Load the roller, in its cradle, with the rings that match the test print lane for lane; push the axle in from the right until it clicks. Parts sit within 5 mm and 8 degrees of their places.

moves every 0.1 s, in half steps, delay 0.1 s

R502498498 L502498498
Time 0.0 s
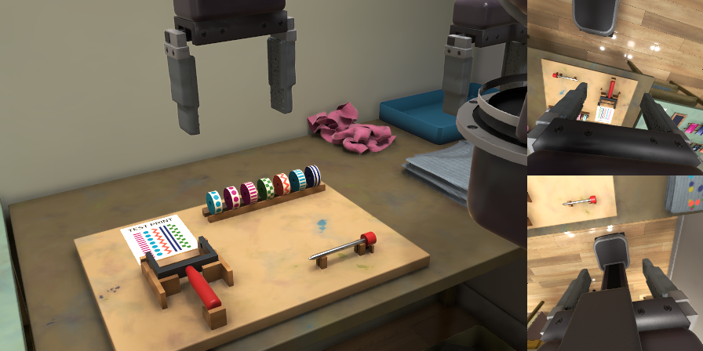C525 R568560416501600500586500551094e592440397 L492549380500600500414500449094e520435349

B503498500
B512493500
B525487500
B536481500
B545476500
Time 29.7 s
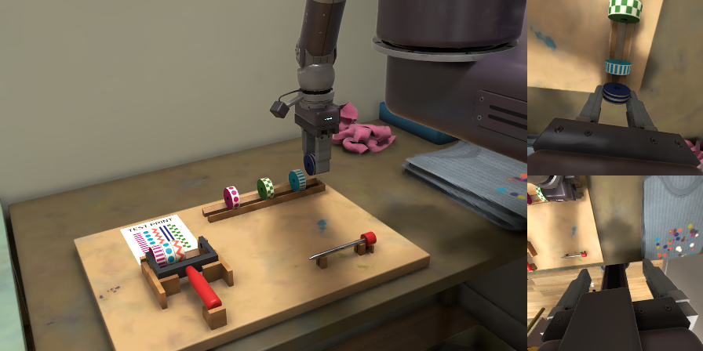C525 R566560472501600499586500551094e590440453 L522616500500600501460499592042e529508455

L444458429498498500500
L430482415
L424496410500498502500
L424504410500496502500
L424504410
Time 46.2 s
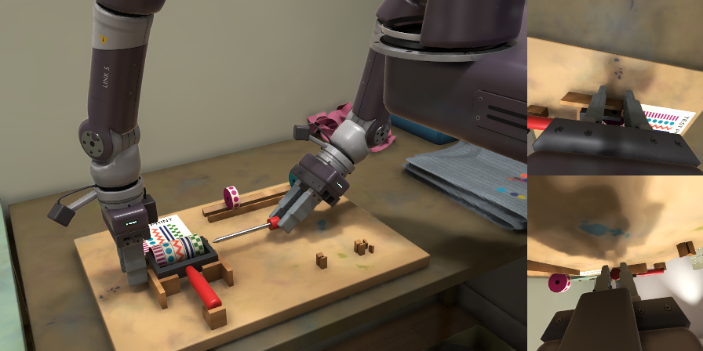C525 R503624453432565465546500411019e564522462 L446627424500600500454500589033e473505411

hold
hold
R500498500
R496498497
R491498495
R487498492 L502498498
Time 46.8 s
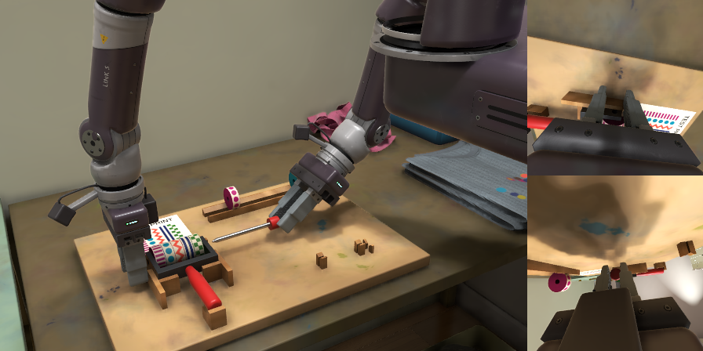C525 R503624453432565465546500411019e564522462 L446627424500600500454500589033e473505411

R484498487
R480498485500500502500
R472498484
R466498481
R465496479
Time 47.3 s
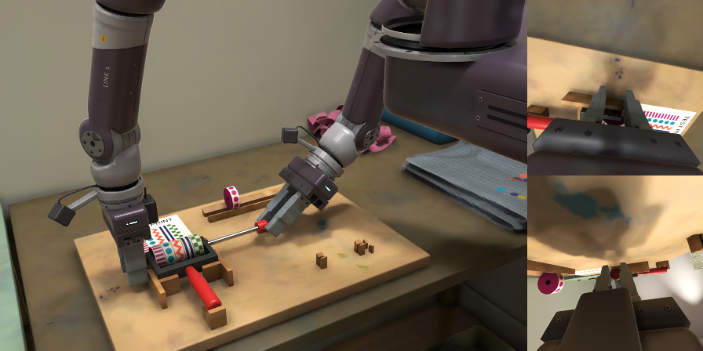C525 R497624450432564465546500411019e561523458 L446627423500600500454500589033e473505411

R467496479
R478496487
R489498492
R485496492
R483496489
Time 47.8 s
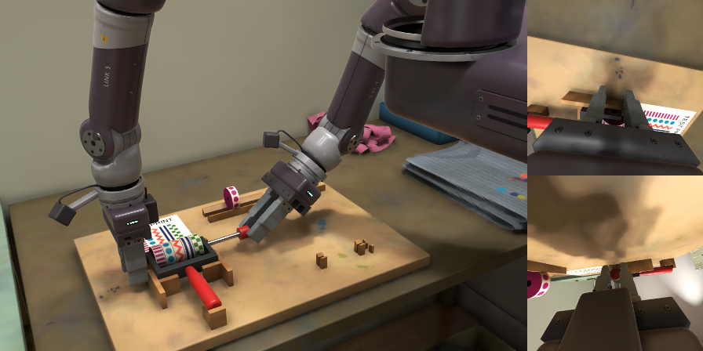C525 R490625446432565465546500411019e559525454 L446626424500600500454500589033e473505411

R489496492
hold
hold
hold
R487494492498498502500
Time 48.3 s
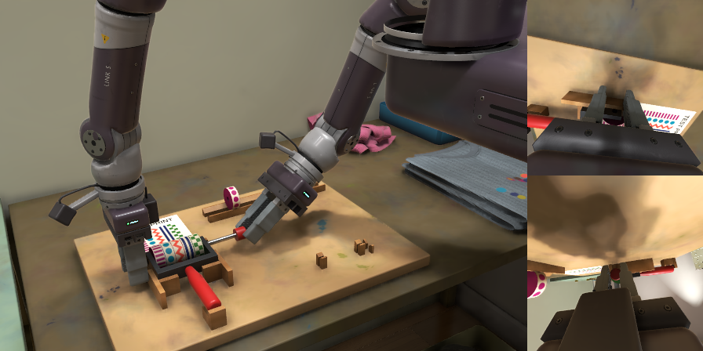C525 R489625446432565465546500411019e558525454 L446627424500600500454500589033e473505411

R480494487
R468492481
R455490475
R446490470
R452494473
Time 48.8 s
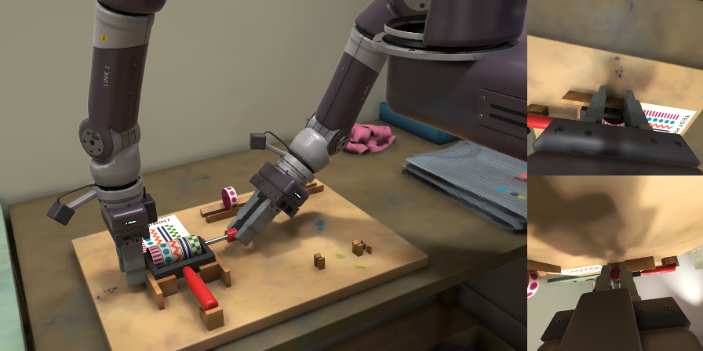C525 R484624443433565465546499411019e557526452 L446626423500600500454500589033e473505411

R459492476
R465492479
R472492482
R478492485
hold
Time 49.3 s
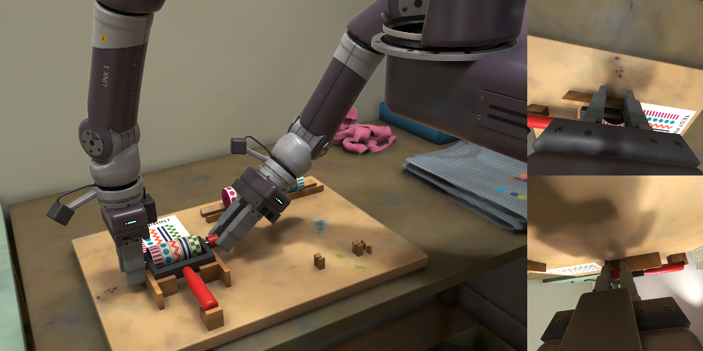C525 R478625440433566465546500411019e555529449 L446626423500600500454500589033e473505411

hold
hold
R497494495
R502496498
R506496499
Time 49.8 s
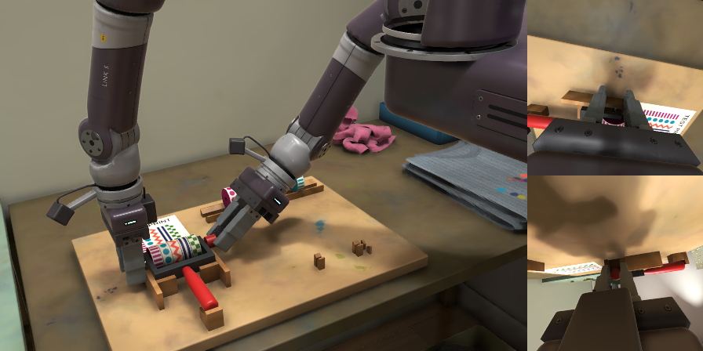C525 R477624440433565465546500411019e555530448 L446626423500600500454500589033e473505411

R510496501 L506500501500500500500
hold
hold
L506496499
hold
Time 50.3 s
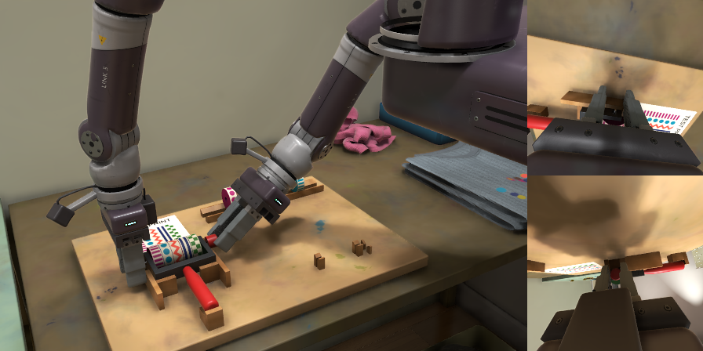C525 R477625440432564465546500411019e555530449 L446627423500600500454500589033e473505411

hold
hold
hold
hold
hold
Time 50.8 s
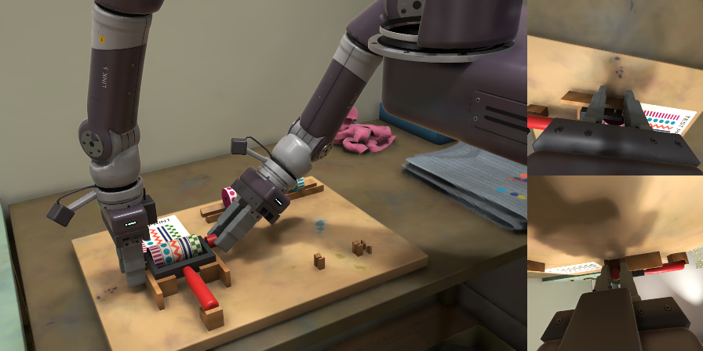C525 R477625440432564464546500411019e555530449 L446627423500600500454500589033e473505411

hold
hold
hold
hold
R508496501500498500514
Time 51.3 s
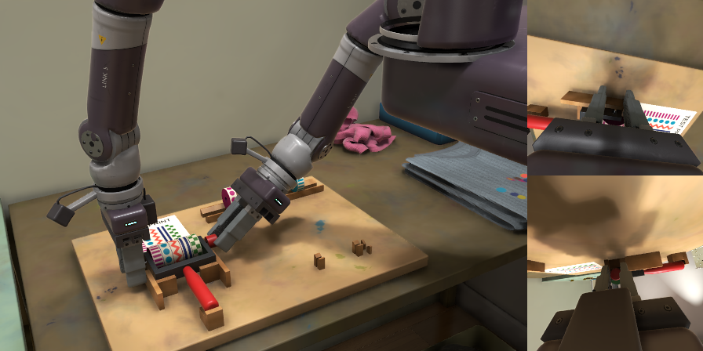C525 R477624440432564464546500411019e555530449 L446627423500600500454500589033e473505411

hold
hold
hold
R510498503 L502492498
R521498507 L495484495
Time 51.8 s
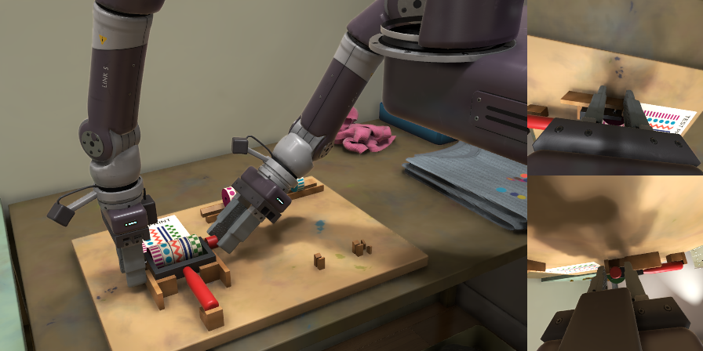C525 R478624440432564464547500412033e555530449 L446627423500600500454500589033e473505411

R534486515500502500540 L481466489502500500540
R549470522500502500540 L470446483502500500540
R553456524500500500540 L468434481500500500530
R549450523500498500514 L470434481
R540454518 L478444487
